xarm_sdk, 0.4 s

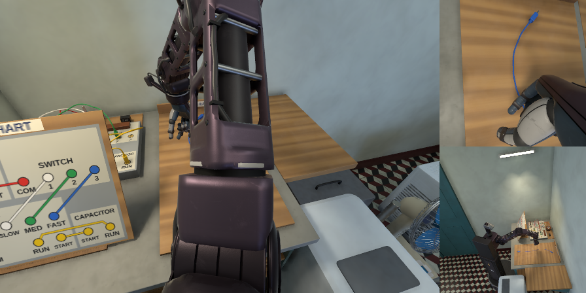R 281 -530 99, 22 55 -81, -32 -74 -59, 11, tips 13 22 104, 13 57 105, 5 36 63, -9 33 55, -18 33 50. Base. Head -80 42. Camera 64 -85 485, 13 -73 -67, -98 -17 0
arm.set_servo_cartesian([280.6, -530.2, 98.8, -143.7, 0.6, -22.8])
arm.set_gripper_position(120)
arm.move_thumb(12.7, 22.3, 104.5)
arm.move_index(12.5, 56.6, 105.5)
arm.move_middle(5.4, 36.0, 62.5)
arm.move_ring(-8.5, 33.5, 55.2)
arm.move_little(-18.1, 32.7, 50.0)
base.move(0.0, 0.0, 0.0)
head.move(-80.0, 42.0)

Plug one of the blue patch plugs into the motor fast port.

arm.set_servo_cartesian([226.2, -500.9, 70.4, -145.3, 17.0, -30.7])
arm.move_thumb(12.6, 22.4, 104.5)
arm.move_index(12.4, 56.3, 105.4)
arm.move_middle(5.4, 36.1, 62.7)
arm.move_ring(-8.6, 34.2, 55.9)
arm.move_little(-17.9, 32.7, 50.2)
base.move(0.0, -0.1, 0.0)
